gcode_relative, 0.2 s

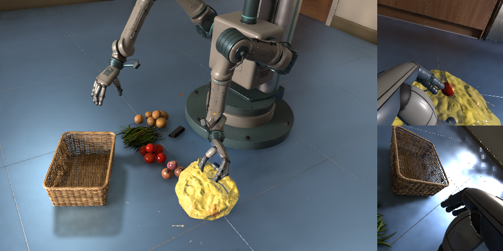R 576 -246 172, 0 0 -100, 98 20 0, 93, tips 15 -10 122, 21 103 119, 4 105 123, -13 105 119, -28 101 98. L 464 277 81, 77 16 -61, 16 -99 -4, 53, tips 15 -15 122, 23 -84 123, 6 -83 123, -9 -31 77, -18 -32 70. Camera 1103 843 926, -54 -59 -60, -77 64 7

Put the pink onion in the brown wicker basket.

T2 G91 G1 X22.7 Y8.5 Z-14.4 A0.2 B-1.1 C-1.8 S58.5
T2 M100 (thumb) 0.0 4.4 0.2
T2 M100 (index) 1.0 -1.1 0.0
T2 M100 (middle) 0.0 -2.3 0.0
T2 M100 (ring) -0.5 -0.1 1.6
T2 M100 (little) -0.4 -0.6 1.3
